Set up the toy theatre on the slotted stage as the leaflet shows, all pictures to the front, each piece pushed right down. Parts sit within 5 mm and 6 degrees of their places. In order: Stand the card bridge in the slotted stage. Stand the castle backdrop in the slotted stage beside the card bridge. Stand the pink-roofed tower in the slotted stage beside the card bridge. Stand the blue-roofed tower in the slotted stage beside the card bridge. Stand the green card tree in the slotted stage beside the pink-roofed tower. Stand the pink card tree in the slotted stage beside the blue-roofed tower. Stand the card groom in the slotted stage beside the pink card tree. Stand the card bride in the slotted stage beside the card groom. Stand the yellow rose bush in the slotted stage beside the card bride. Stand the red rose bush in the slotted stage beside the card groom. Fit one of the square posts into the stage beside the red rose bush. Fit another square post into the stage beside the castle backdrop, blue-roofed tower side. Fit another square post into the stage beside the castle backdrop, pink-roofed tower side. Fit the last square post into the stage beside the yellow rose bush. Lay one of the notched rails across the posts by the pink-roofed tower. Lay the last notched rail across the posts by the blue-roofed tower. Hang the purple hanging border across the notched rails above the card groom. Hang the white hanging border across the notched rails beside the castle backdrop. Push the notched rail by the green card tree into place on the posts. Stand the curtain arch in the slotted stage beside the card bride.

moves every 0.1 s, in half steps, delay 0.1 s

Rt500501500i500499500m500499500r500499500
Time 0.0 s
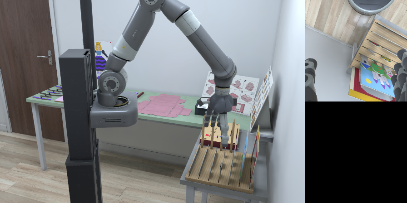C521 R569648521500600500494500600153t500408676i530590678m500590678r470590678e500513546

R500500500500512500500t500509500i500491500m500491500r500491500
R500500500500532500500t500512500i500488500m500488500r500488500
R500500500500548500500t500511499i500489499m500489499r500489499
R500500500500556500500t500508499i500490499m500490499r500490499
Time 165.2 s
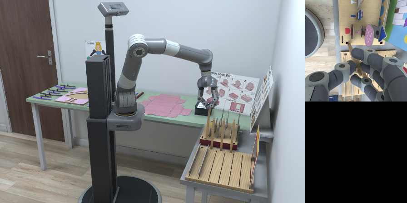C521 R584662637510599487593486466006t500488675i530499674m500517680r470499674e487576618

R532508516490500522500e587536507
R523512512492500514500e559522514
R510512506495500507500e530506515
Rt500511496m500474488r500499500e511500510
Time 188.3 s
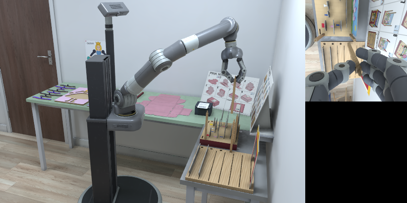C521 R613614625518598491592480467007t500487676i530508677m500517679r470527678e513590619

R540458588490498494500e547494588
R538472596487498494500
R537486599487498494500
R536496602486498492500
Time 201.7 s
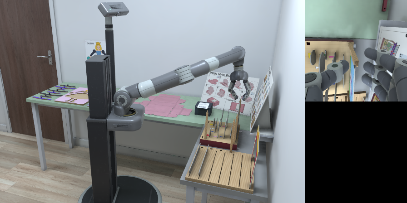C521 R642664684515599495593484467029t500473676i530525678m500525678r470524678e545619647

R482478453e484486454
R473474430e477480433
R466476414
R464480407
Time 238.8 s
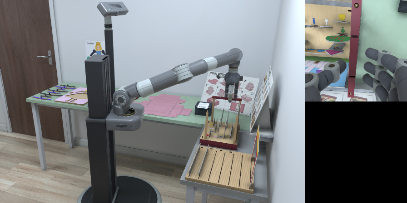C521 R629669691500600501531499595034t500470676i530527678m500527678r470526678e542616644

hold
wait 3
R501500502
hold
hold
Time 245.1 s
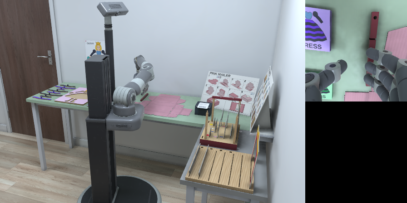C521 R476712849500600500595500469035t500470676i530528678m500528678r470528678e489645751

R534502506500498500500
R518500503
hold
hold
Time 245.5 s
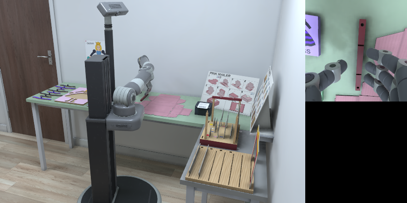C521 R480712849500600500595500470035t500470676i530528678m500528678r470528678e488645751

R506508494t500504500i500497500m500496500r500496500
R511516491t500505500i500496500m500495500r500495500
R510528494500498500500t500505500m500495500
R503536498t500505500i500496500m500495500r500495500
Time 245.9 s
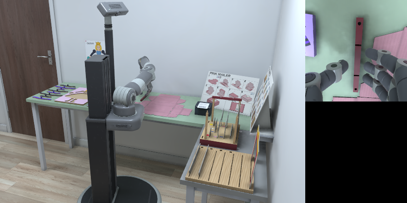C521 R482717848500600500596500471026t500474676i530524678m500523678r470524678e491647750

R500532500t500505500i500496500m500495500r500495500
R500522500t500505500i500496500m500495500r500495500e504520500
R499512498t500505500i500496500m500495500r500495500
Rt500504500i500496500m500495500r500495500
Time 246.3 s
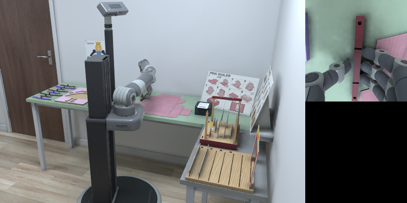C521 R482720848500600500596500471016t500479676i530520678m500518678r470519678e492650750

Rt500504500i500496500m500495500r500495500
Rt500505500i500496500m500495500r500495500
Rt500499500i500496500m500499500r500495500
Rt500499500i500496501r500499500
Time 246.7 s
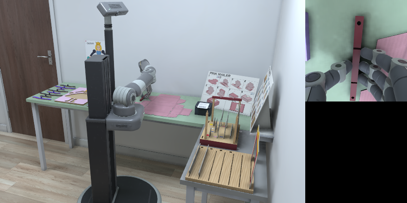C521 R482720848500600500596500471012t500480676i530516678m500515678r470513678e492650750

Rt500504499i500499500m500497499r500498499
Rt500513496i500497498m500494498r500496498
Rt500520492i500493496m500490496r500491496
Rt500521491i500491496m500489496r500490496
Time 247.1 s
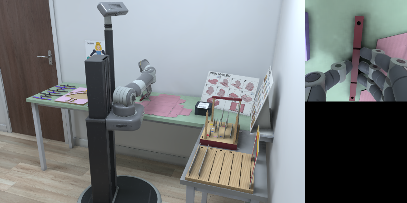C521 R482720848500600500596500471009t500482675i530515677m500514678r470513678e492650750

R502504499
R502488499t500519492
R502466499
R501432497
R501410495
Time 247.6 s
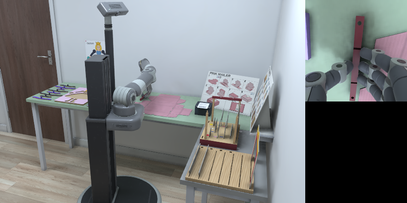C521 R482715848500600500596500471009t500482675i530515677m500514678r470513678e492646750

R506400487
R512400477500498500500e517446481
R520404463e536446470
R526412450500496500500e551444461
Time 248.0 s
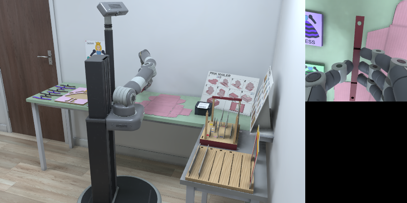C521 R484693844500600501596500472009t500482675i530515677m500514678r470513678e496633745

R532422437498494501500e563446449
R539434428498494501500e567450440
R544446421498492501500e570456431
R544454414498492501500e570462426
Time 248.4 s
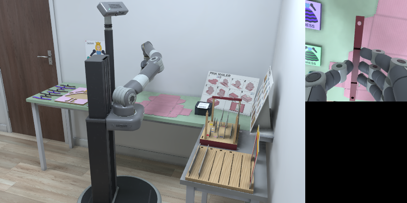C521 R492677830501600501597500476009t500482675i530515677m500514678r470513678e511622731

R547462410498490501500e568468423
R548472409498488501500
R550478408498488501500
R550480408497486502500e551480414
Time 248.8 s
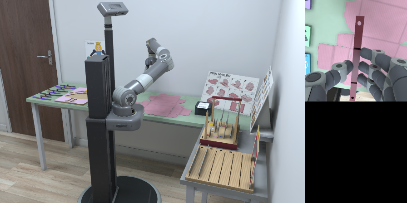C521 R502669810501600502599500484009t500482675i530515677m500514678r470513678e526615712

R549482406497484502500e546484413
R549486406497484499500e539484409
R551486405497482499500e534484408
R550484408498480501500e528486407
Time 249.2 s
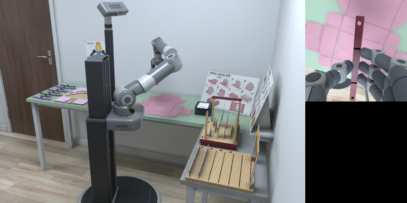C521 R513665790501600501600499496008t500482675i530515677m500514678r470513678e535612691

R550486408498478501500e523488405
R551488405498476501500e516488405
R551488405498474501500e509488404
R549488406498474501500e504490405
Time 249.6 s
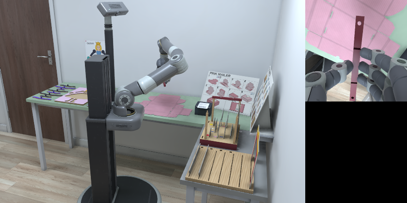C521 R524662769501600501599499514008t500482675i530515677m500514678r470513678e540609669

R550490408498474501500e499492408
R550490408498472501500e493492409
R551492405497470499500e487492408
R551492405497470499500e482494411
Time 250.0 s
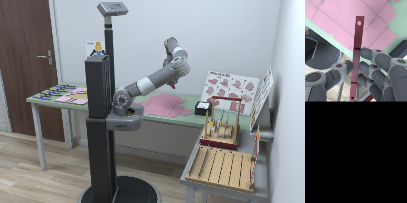C521 R535660748500600501594499534008t500482675i530515677m500514678r470513678e538608647

R550492408498470501500e477496414
R550494408498472501500e474496416
R549494406497472499500e469494421
R549494406497472499500e465494425
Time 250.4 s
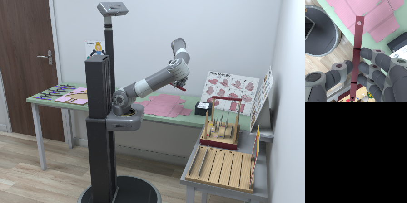C521 R546659727500600501584499555008t500482675i530515677m500514678r470513678e533608628

R550494408498472501500e463496429
R550496408498474501500e461496435
R550496408499474498500e458496441
R550496408499476498500e459496446
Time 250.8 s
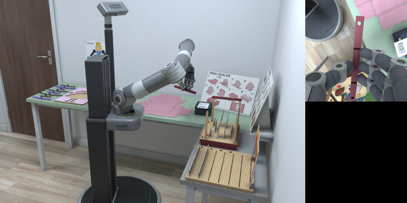C521 R559657703500600501568499573008t500482675i530515677m500514678r470513678e524608612

R550496408498478501500e460494452
R550498408498478501500e461494458
R550500408497480499500e462496462
R550498408499482498500e463496469
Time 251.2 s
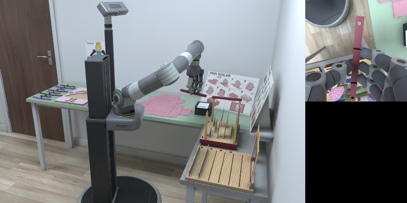C521 R569657685500600501557500582008t500482675i530515677m500514678r470513678e515607602

R550498408499484498500e468496473
R549500406497484499500e472496477
R550502408497486499500e475496482
R550502408499488498500e480498486
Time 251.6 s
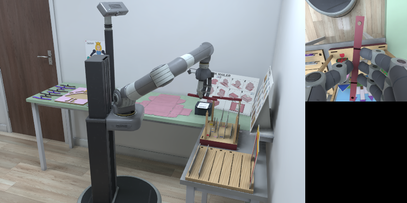C521 R580657664500600501546500589008t500482675i530515677m500514678r470513678e509607597

R548502409499490498500e484498489
R549502406497490499500e490500492
R548504409498492501500
R548504412500492500500
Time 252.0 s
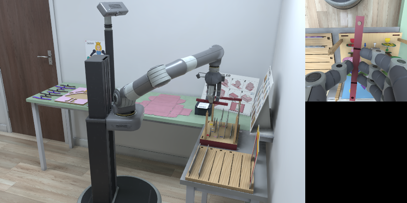C521 R592658641499600501538500593008t500482675i530515677m500514678r470513678e507607595

R540504426499494498500
R529504443499496498500
R520510467e505510497
R510516485e506514494
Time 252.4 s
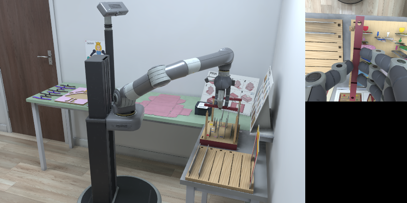C521 R599659628500600501534499594008t500482675i530515677m500514678r470513678e508608595

R504512495497500499500e500508496
hold
hold
Rt500518492i500490496
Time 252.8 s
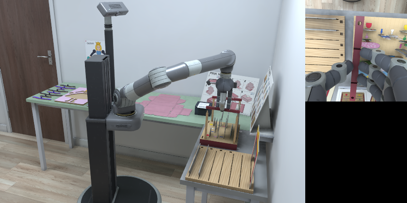C521 R600661627500600500534500594008t500482675i530515677m500514678r470513678e508609594

R500500500
R497506499500496500500
R496512498502492499500
R497512499
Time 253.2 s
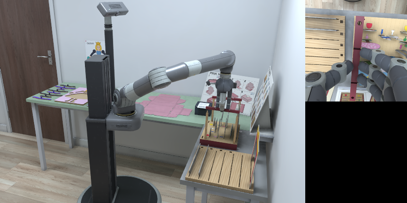C521 R599662626500600500531499595008t500482675i530515677m500514678r470513678e507609593

R498512501500498500500
R500510500
R499510498
R499510498
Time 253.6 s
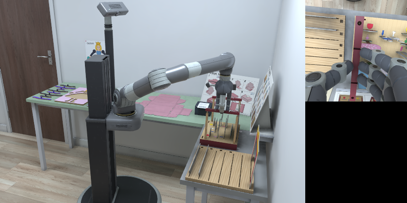C521 R599664626500600500530500595008t500482675i530515677m500514678r470513678e507610592

R500512500
R501516502
R500518500
R500514500
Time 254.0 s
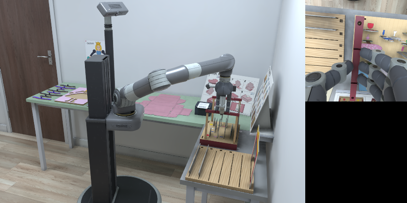C521 R599667626500600500531500595008t500482675i530515677m500514678r470513678e508611592

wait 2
Rt500513495i500493497m500491497r500492497
Rt500505498i500497499m500497499r500497499
Rt500499500i500501500m500501500r500501500
Rt500498500i500502500m500502500r500502500
Rt500497500i500503500m500503500r500503500
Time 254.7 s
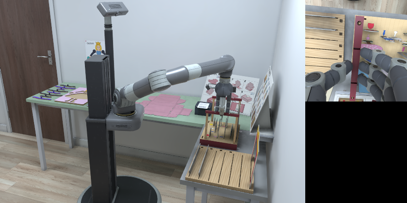C521 R599667626500600500531499595013t500480676i530517677m500516678r470515678e508612592

Rt500496500i500504500m500504500r500504500
hold
R498500501t500498500m500504500r500505500
Ri500502500m500503500
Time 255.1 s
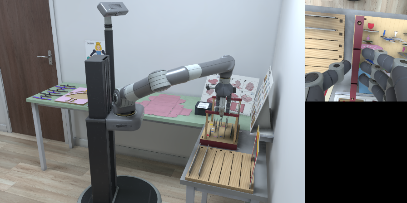C521 R599668626500600500530500595020t500477676i530520677m500520678r470520678e508612592

hold
hold
hold
R500482500t500501500m500499500r500499500e502496503
R500464500t500505499i500499500m500497499r500497499
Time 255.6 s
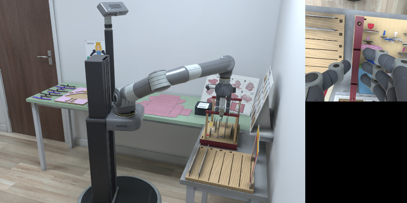C521 R599666626500600501531499595021t500477676i530521678m500521678r470521678e508612592

R499462498t500501500i500500501m500499500r500499500
R494468494500502500500t500505499i500498500m500497499r500497500
R482484481502508499500t500501500i500501500m500499500r500501500
R468498465501516497500t500504499i500498499m500498499r500498499
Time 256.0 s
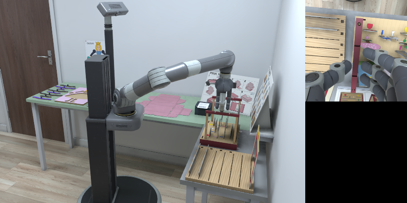C521 R598660625501600501532499595016t500480675i530521678m500519678r470519678e505608592

R459506454501524497500t500498501i500499500m500501500r500501500e453510463
R458508453502530496500r500500501e451516460
R461512458502534496500m500501501e453516463
R465514465502536496500e456516468
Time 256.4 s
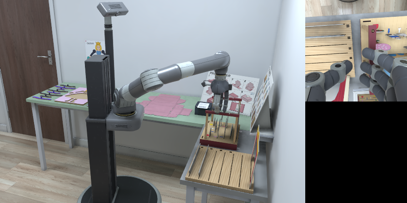C521 R589662615504600501553496585017t500479676i530520678m500519678r470519678e493611584

R471516471502534496500e462518471
R474518471503534498500e464518475
R475518473503534498500e468518477
R477520477502534496500e469522479
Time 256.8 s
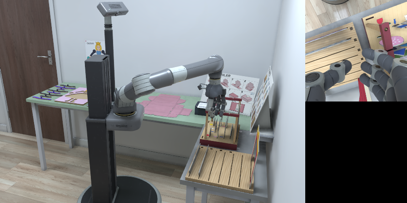C521 R583665608507600502574493567018t500479676i530520678m500520678r470519678e485615578

R480520477501534497500e469524479
R480520477501534497500
R480522477502536496500
R478524478502536496500
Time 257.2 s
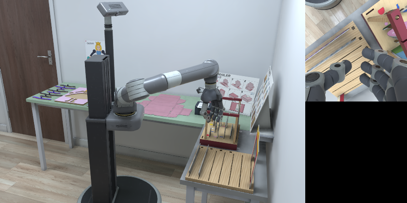C521 R579669604510599501587490548018t500479676i530520678m500520678r470519678e478620573

R478524478502534496500
R478524478502534496500
R477526477502534496500e469530483
R477530477502534496500e469534483
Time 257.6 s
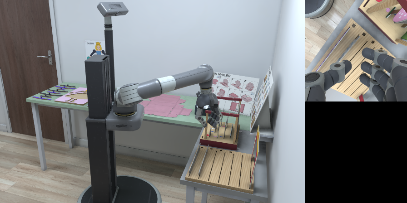C521 R573676598514599499597486519018t500479676i530520678m500520678r470519678e471626569

R476534475502534496500e468534484
R474536471502534496500
R472540468502534496500
R467548464501534497500
